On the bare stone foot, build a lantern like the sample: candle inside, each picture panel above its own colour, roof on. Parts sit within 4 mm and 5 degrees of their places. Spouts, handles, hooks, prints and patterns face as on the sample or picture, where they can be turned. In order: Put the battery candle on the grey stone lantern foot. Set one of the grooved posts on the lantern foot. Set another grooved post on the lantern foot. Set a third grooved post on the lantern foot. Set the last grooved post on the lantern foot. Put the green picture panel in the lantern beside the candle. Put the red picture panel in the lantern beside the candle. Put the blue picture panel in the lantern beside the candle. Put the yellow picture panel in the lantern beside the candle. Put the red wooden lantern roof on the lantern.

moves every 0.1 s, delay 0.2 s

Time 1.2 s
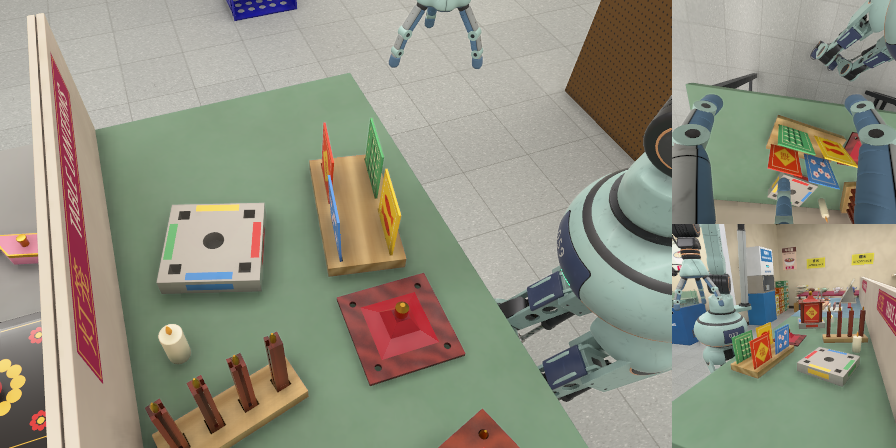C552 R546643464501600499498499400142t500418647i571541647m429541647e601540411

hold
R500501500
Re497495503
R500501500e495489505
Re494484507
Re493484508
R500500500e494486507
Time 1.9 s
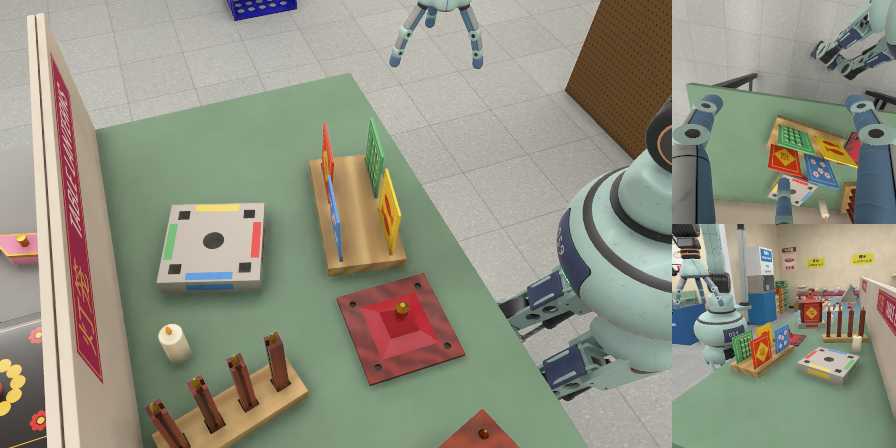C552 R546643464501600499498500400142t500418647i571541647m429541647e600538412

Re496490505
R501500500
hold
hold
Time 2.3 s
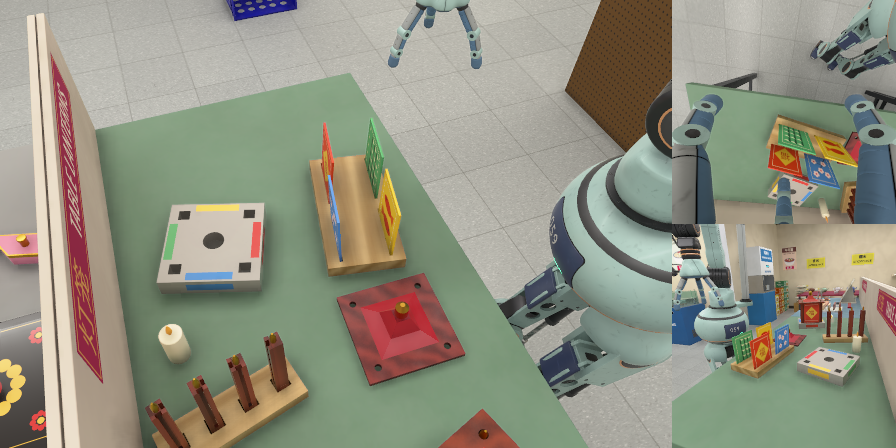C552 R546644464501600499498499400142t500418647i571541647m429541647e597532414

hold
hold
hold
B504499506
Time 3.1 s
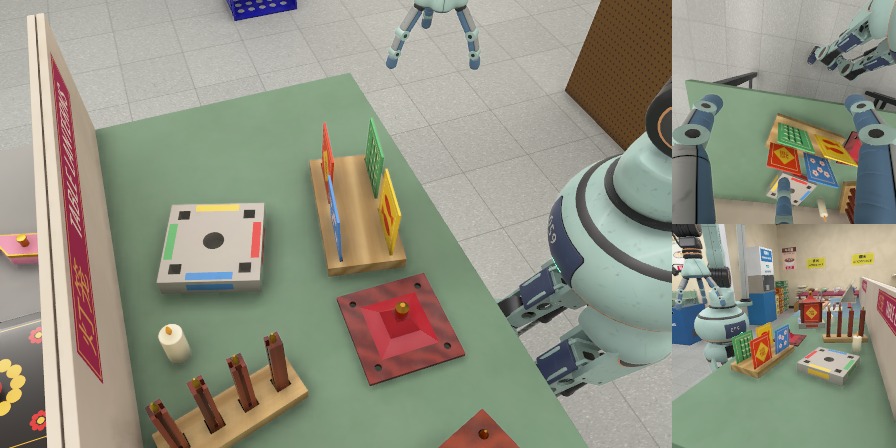C552 R543643463500600500500500400142t500418647i571541647m429541647e595532414

B540494566
B540494567
B537494563
R500500500 B530495552
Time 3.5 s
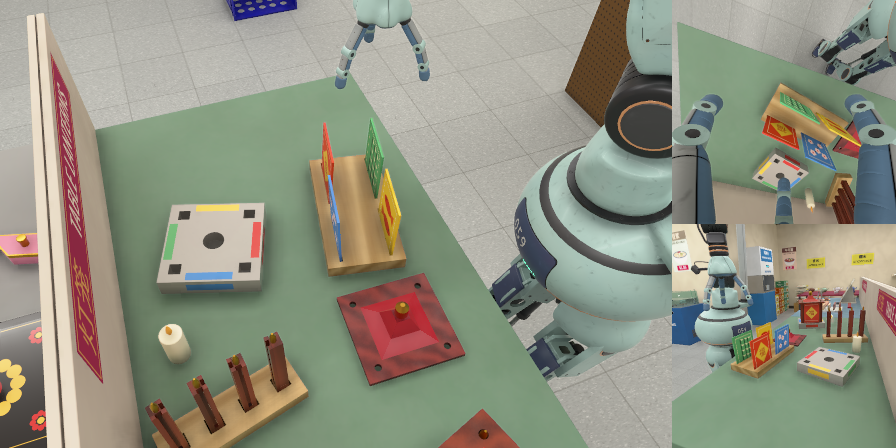C552 R517643450501600500518500402142t500418647i571541647m429541647e577531411

B523496539
B514498524
hold
hold
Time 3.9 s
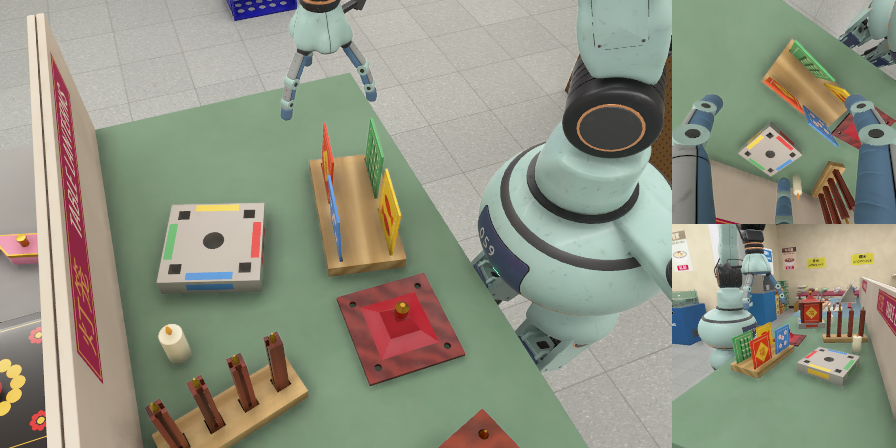C552 R496644435501600500534500406142t500418647i571541647m429541647e561532406

hold
hold
hold
hold
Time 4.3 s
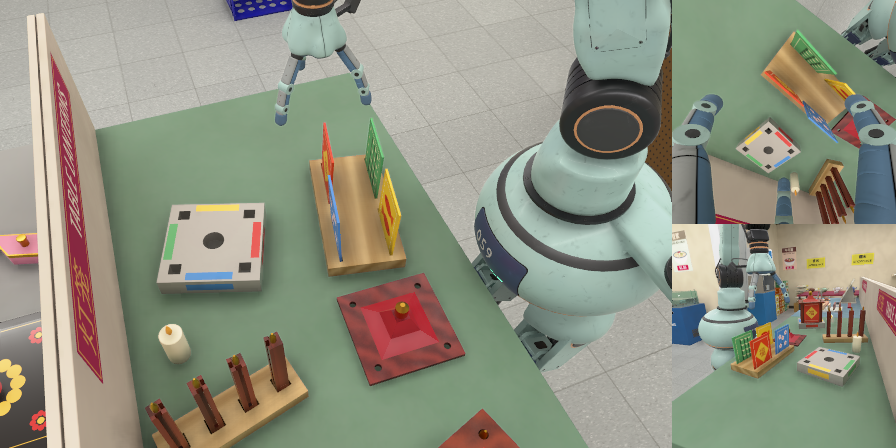C552 R495643433501600500535500406142t500418647i571541647m429541647e560532405

hold
hold
R496501493500498500500t500509500i492495500m508495500
R490503484500496500500t500512500i490494500m510494500
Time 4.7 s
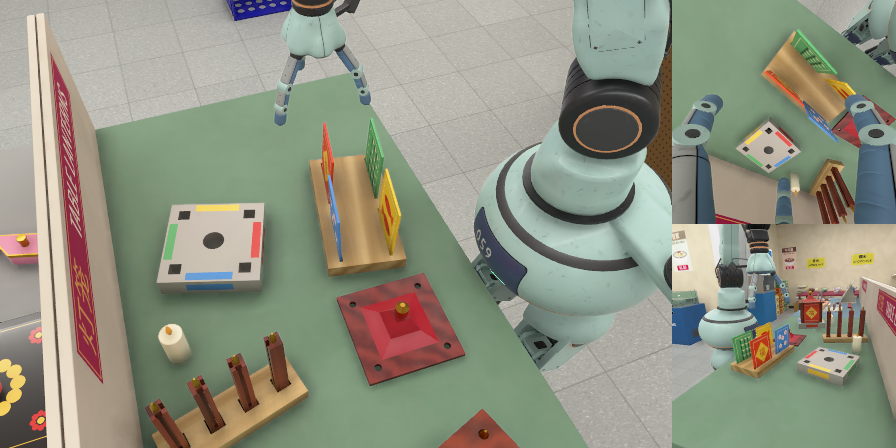C552 R494643433501600500535500406142t500418647i571541647m429541647e560532405

R482506472500494500500t500511500i490495500m510495500
R476507463500493500500t500508499i491495499m509495499
R472508457500492500500t500506500i491495500m509495500
R471509456499492501500t500505500i491494500m509494500
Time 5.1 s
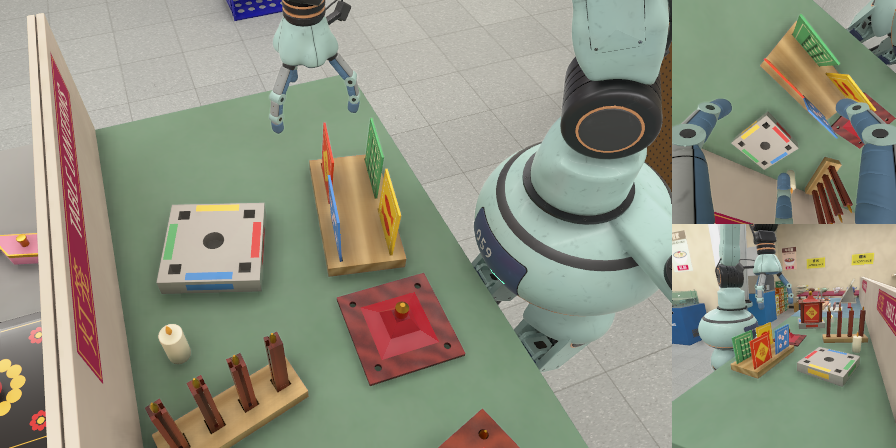C552 R490645426501600500540500408125t500429647i561535647m439535647e558532404

R472509456499493501500t500506500i490494500m510494500
R472510455499494501500t500507500i490494500m510494500
R472510455499494501500t500508500i490495500m510495500
R472510455499494500500t500508500i490494500m510494500
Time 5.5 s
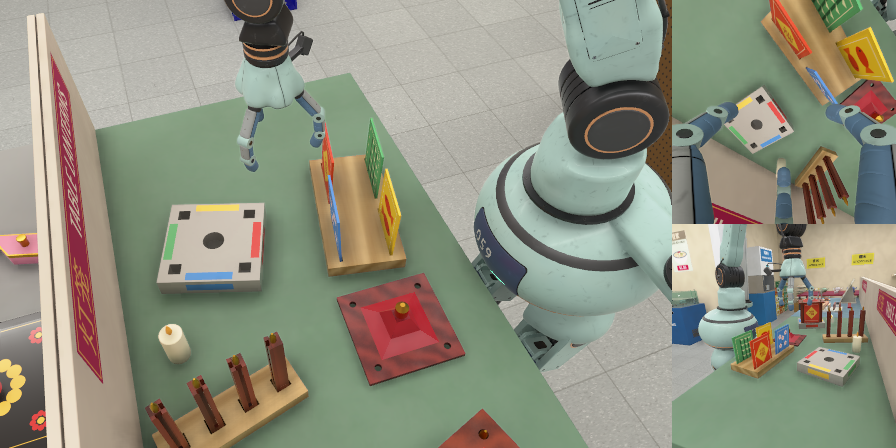C552 R478648408501600500550500413105t500436647i551529647m449529647e549536399

R472511456500494500500t500508500i490494500m510494500
R472511457500494501500t500508500i490494500m510494500
R472512456499494501500t500509500i491495500m509495500
R472513456499494501500t500511500i495497500m505497500
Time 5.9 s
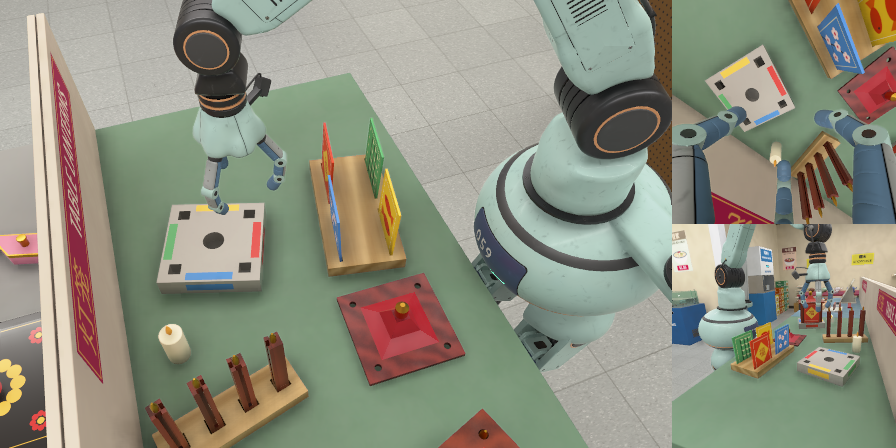C552 R466653388501600501558500418081t500446647i539523647m461523647e538543393

R473515458499494501500t500512500i496498500m504498500
R473517458499494501500t500505500
R474521458500493501500t500503499i493496498m507496498
R475525461500493501500t500505500i499500500m501500500
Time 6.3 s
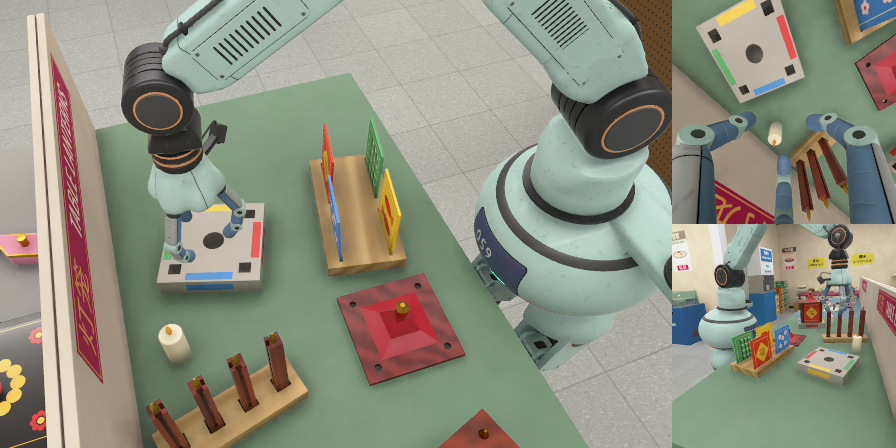C552 R453659370501600500565500424061t500458647i532518647m468518647e528554384

R478531467499493501500t500505499i495497498m505497498
R483535474499494501500t500504500i503502500m497502500
R490531484499496500500
R496522494i503502501m497502501
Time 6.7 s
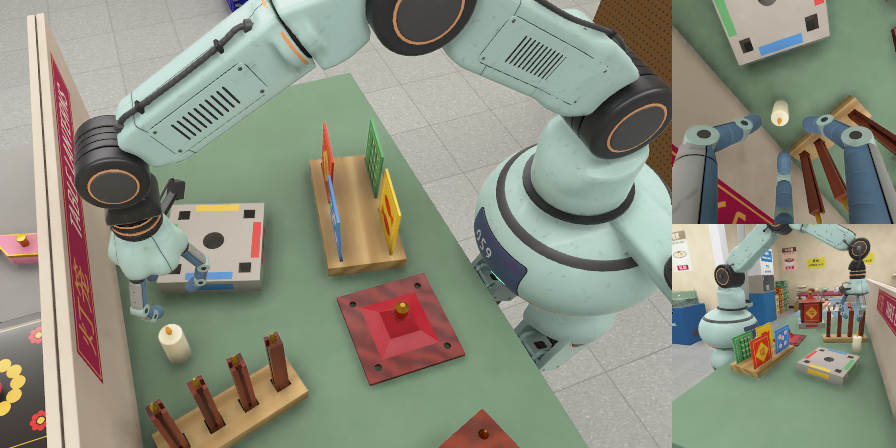C552 R443670353500600501573500431051t500464646i528516646m472516646e518569375

R499511499
R500503500500500501500
hold
hold
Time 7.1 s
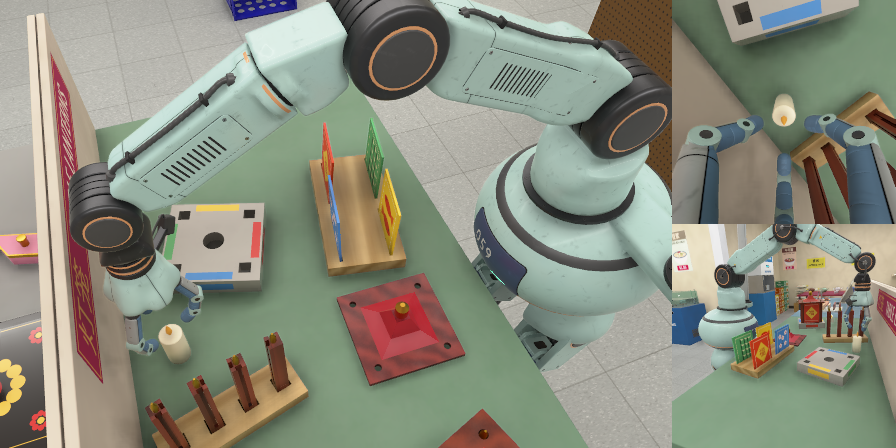C552 R440680348501600500575499434054t500465646i530518646m470518646e514577373

R500505503
R501511504
R501517503
R501519502t500504500i497498500m503498500
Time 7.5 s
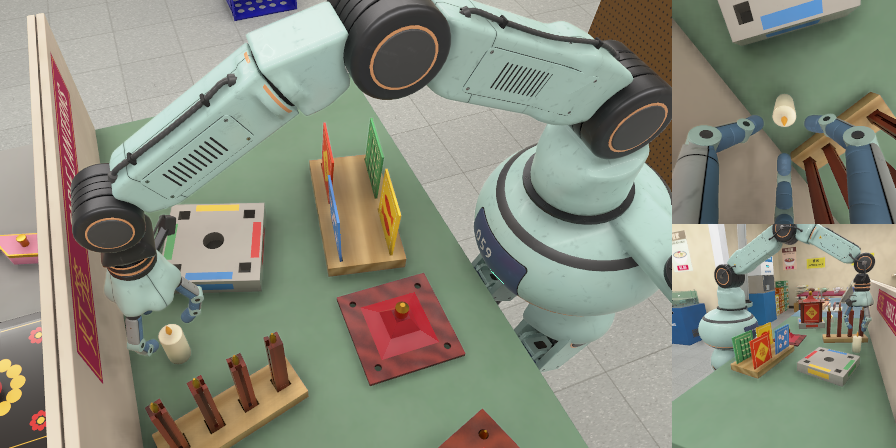C552 R440681349500600500575500434054t500465646i530518647m470518647e514577373

R500520501t500503500i496497499m504497499
R500519500500500501500t500504500i496498500m504498500
R500517500t500511500i490494500m510494500
R500513500t500503499i497498499m503498499
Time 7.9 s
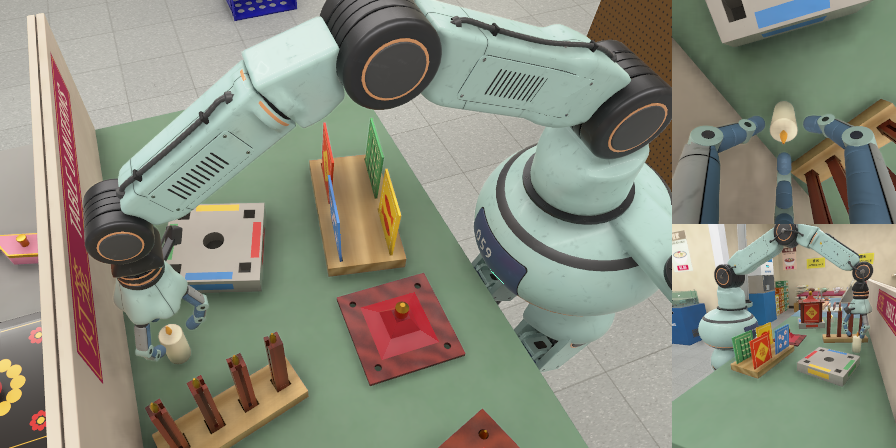C552 R440688350500600500575500434049t500468646i528516646m472516646e512581372

R500507500t500503500i497498500m503498500
Rt500504500i496498500m504498500
Rt500503501i497499501m503499501
R500500500t500504500i497498500m503498500
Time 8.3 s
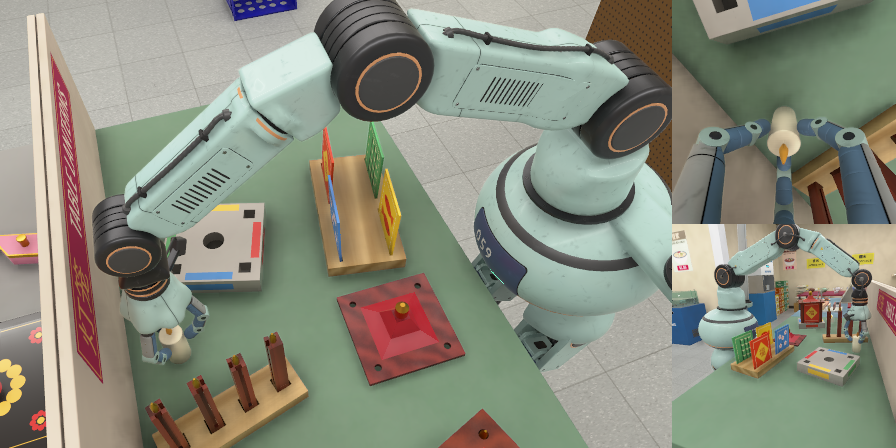C552 R440694350499600500575501434036t500473646i522513646m477513646e511584372

Rt500502499i497498498m503498498
Rt500506497i492495496m508495496
Rt500510496i487492494m513492494
Rt500510496i487493494m513492494
R500499500
R500493500
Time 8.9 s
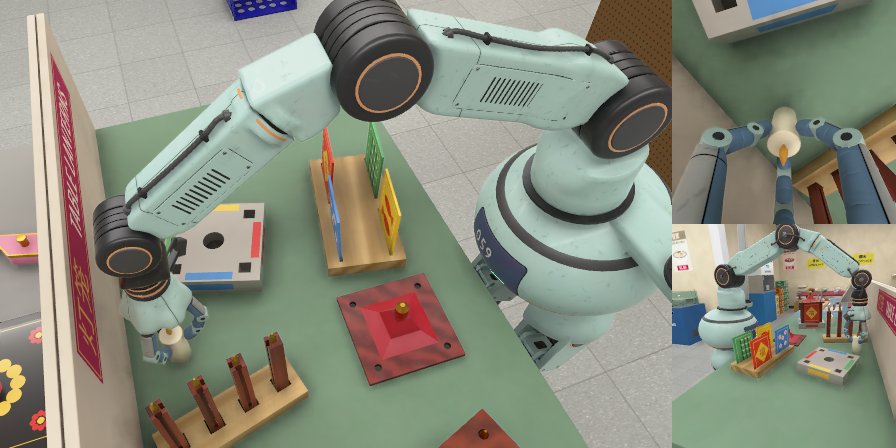C552 R440694350499600500575501434031t500476646i520511646m480512646e511584372

R500484502
R501475511
R503469521
R506471535
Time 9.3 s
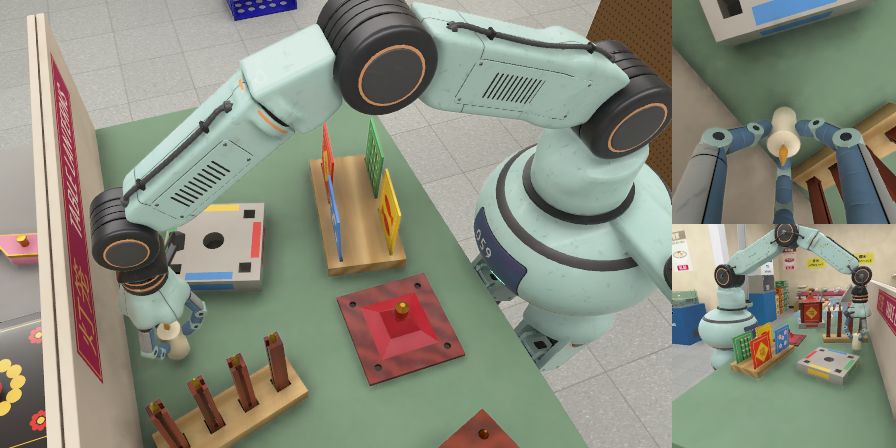C552 R440690351499600500575501434031t500477646i520511646m480511646e511582372

R507477546500500500500
R507483553
R508488554
R508492555500500501500
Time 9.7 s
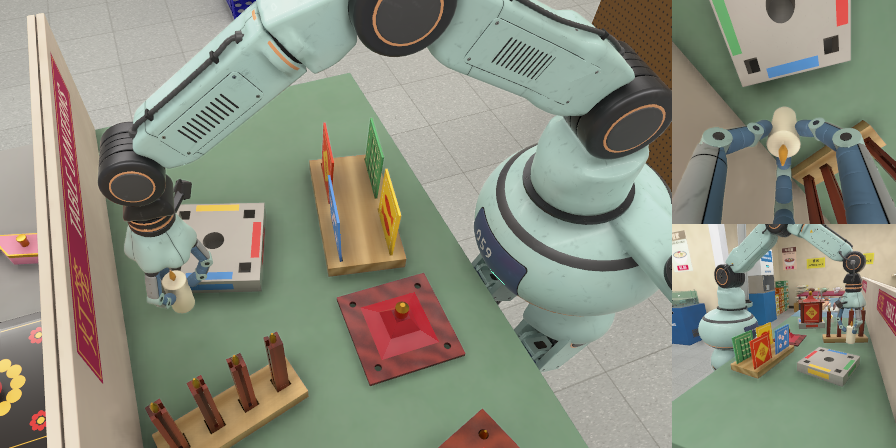C552 R443678367499600500575501434031t500477646i520511646m480511646e516570380

R508496555
R507503548
R505509540501500500500
R503513525
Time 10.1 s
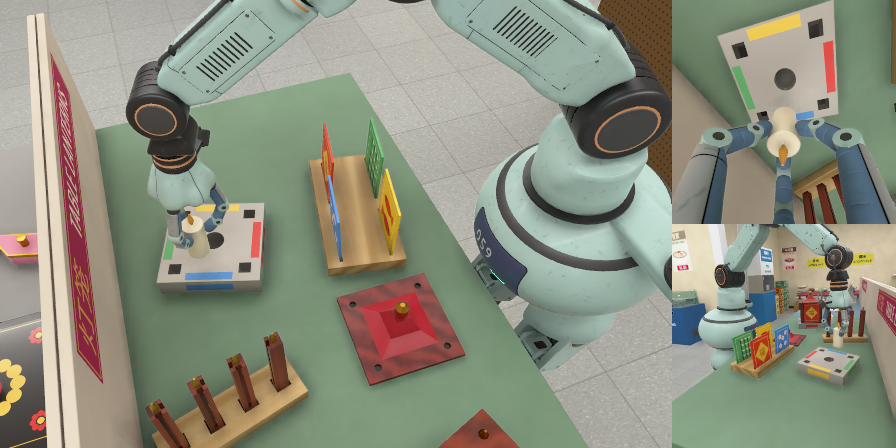C552 R447676391498600499575501434031t500477646i520511646m480511646e519563392

R501513512
R500508504
R500503501
hold
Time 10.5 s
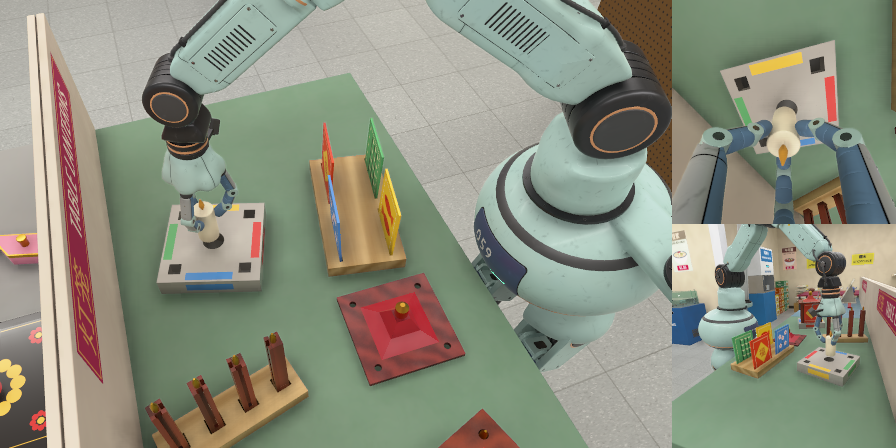C552 R448681400498600499575501434031t500477646i520511646m480511646e518564398

hold
R501503500
R501506500500500499500
R501508501
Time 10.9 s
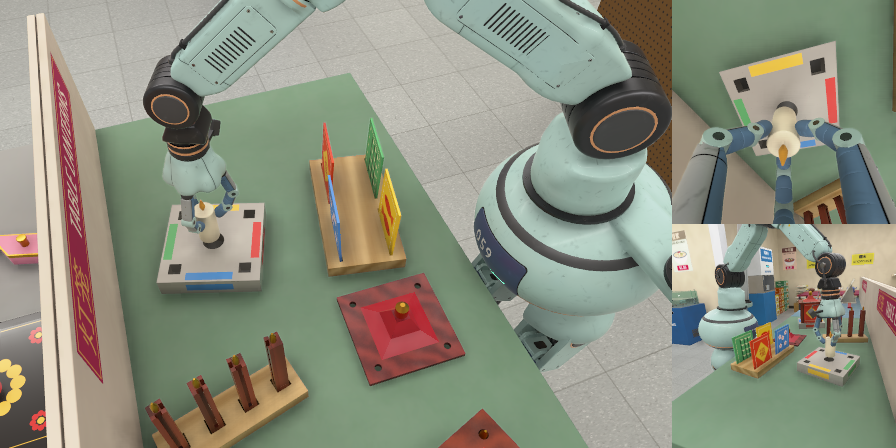C552 R448681400498600500575502434031t500477646i520511646m480511646e517564398

R501509501501500499500
R501509501
R500509500
R500510500
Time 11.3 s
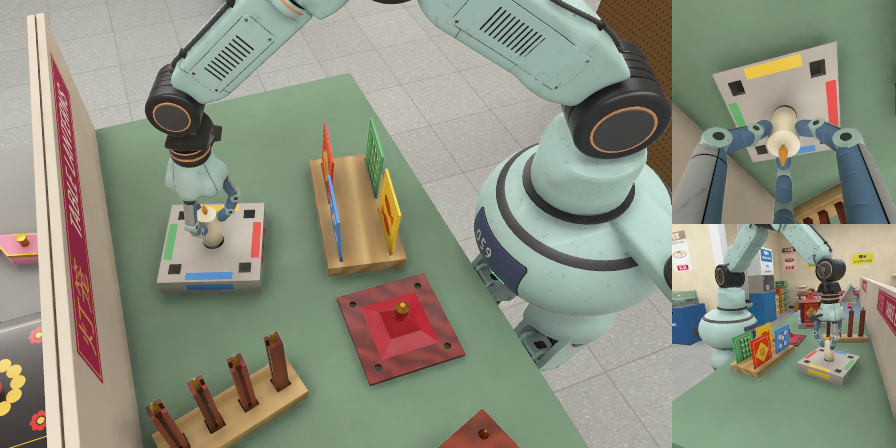C552 R448685400499600500575501434031t500477646i520511646m480511646e516566398

R501512500
R501512500
R500509500
R500504500
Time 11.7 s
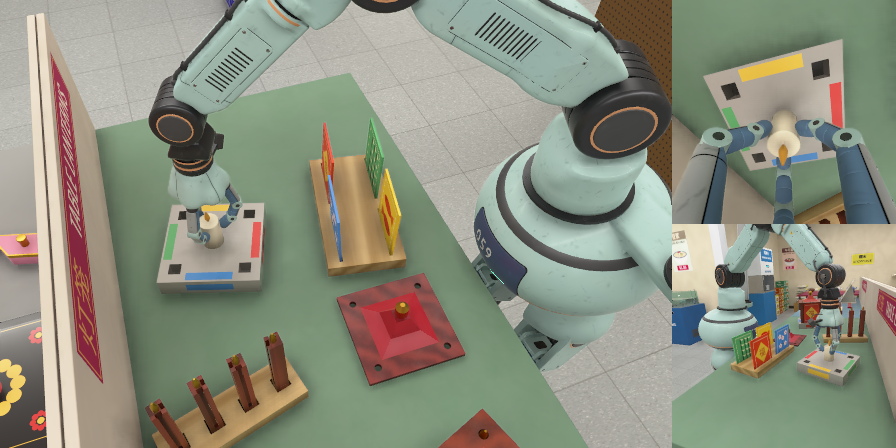C552 R449690400499600500575501434031t500477646i520511646m480511646e514568398

hold
R500501500
hold
Rt500507497i491495496m510495496
Rt500502499i497498499m503498499
Rt500499500i501501500m499500500
Rt500497500i503502500m497502500
Rt500495500i504503500m496503500
Rt500493500i506504500m494504500
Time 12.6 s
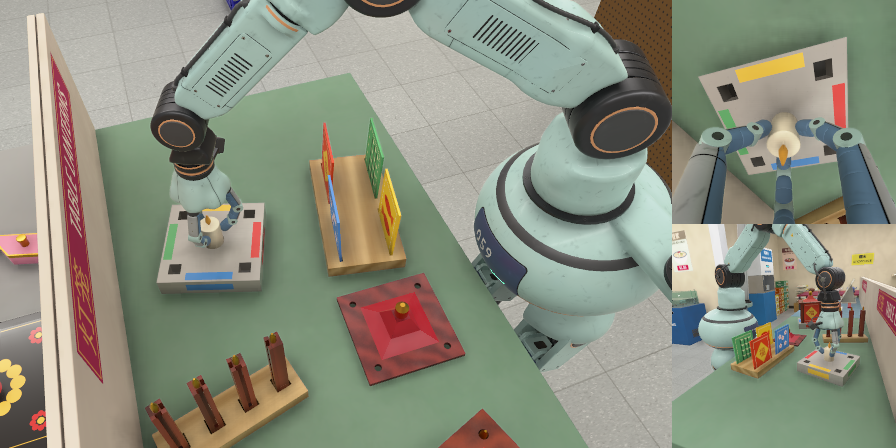C552 R449691400499600500575501434032t500476646i521512646m479512646e514570398

hold
hold
hold
hold
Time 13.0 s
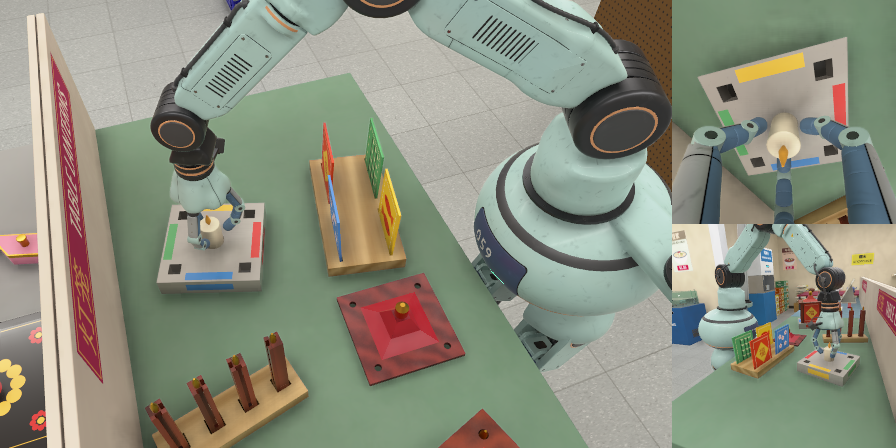C552 R449691400499600501575501434045t500469646i526515646m474515646e514570398

hold
R500492500
R500482500t500505500i496498500m504497500
R501471500t500511500i491495500m510494500
R501464497i491494501
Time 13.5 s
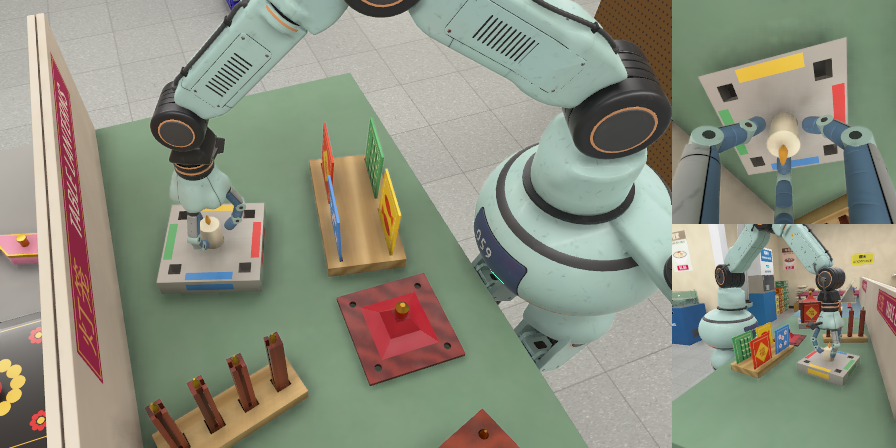C552 R448690400499600500575501434048t500468646i528516646m472516646e514569398

R500459488t500511500i491494500m510495500
R500459477t500502500i498498499m503499499
R501466464499499500500t500506498i492496496m508496497
R501472455t500501499i498499499m502499499
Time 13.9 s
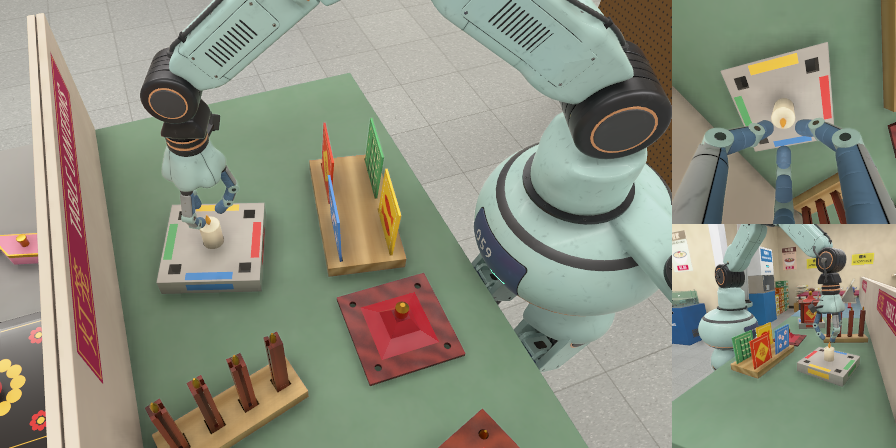C552 R449675398499600501575501434027t500479646i519511647m481511646e520561397

R500479450t500506498i492496497m507496497
R500483448t500509497i489494495m511494495
R500486447499499500500t500498501i502501501m499500501
R500488447t500501500i498499500m502498500
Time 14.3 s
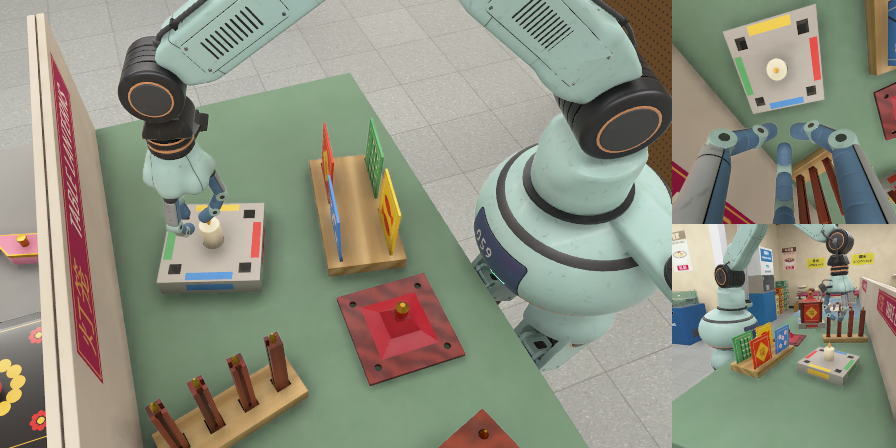C552 R449663380498600500576501435017t500483645i514508644m486508645e525556389

R501490446t500496502i505503503m495502503
R500491446500499500500t500504499i496498499m504498499
R500492446t500496502i505503503m496503503
R501494446499499500500t500501500i499499500m502499500
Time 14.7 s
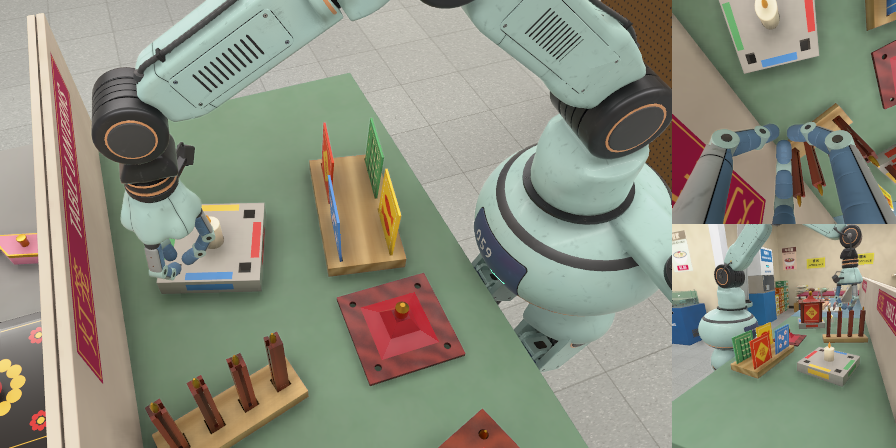C552 R449657357498600500576501435010t500485645i511506644m490506644e526557379

R501495446t500497502i504502503m495503503
R500497446
R500501448499499501500
R500505453
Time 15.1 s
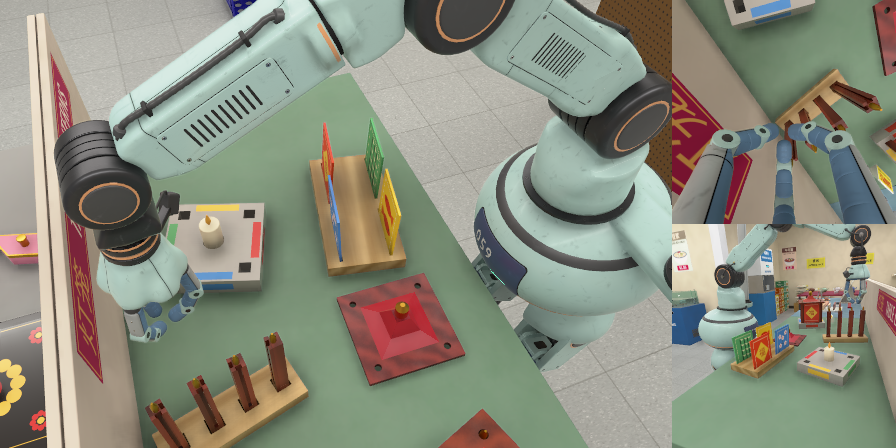C552 R449654333498600500577501436012t500485646i512507645m489506645e525563368

R500509468
R500512482
R499508493
R500503499
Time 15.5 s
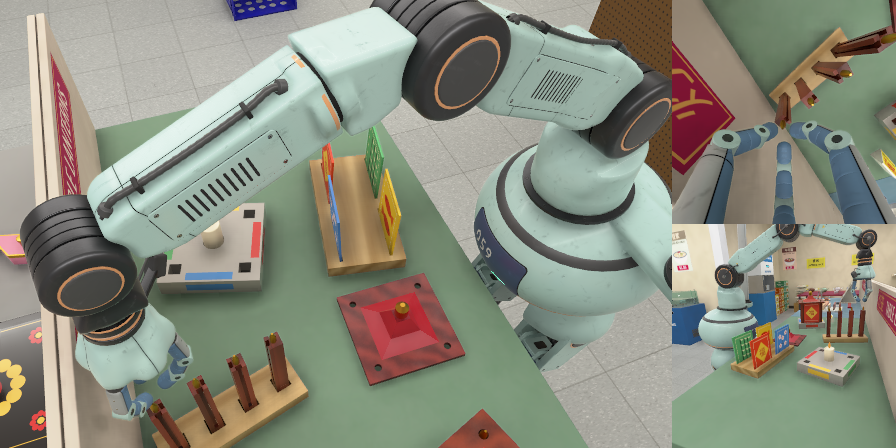C552 R449656314498600500578502437017t500483647i514508647m486508647e523573358

hold
hold
R499504501
R498508501
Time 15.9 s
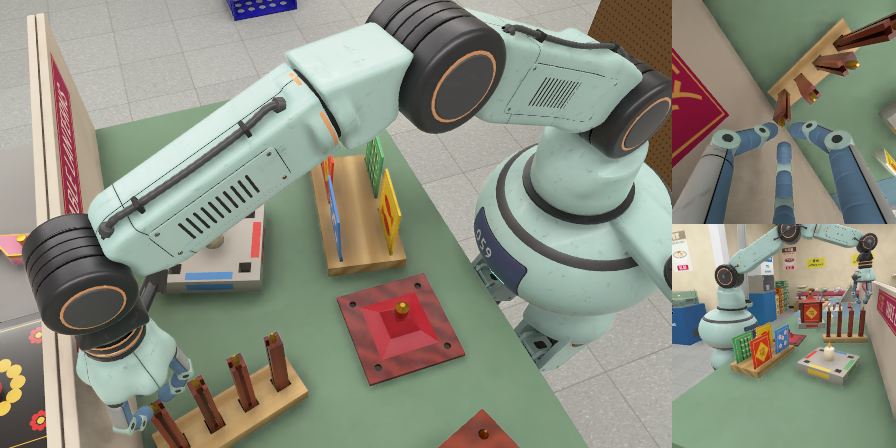C552 R449658312497600499578501437017t500483647i514508647m486508647e522574357

R498512501
R498514501t500505500i495497500m505497500
R499514501
R500510500t500505500
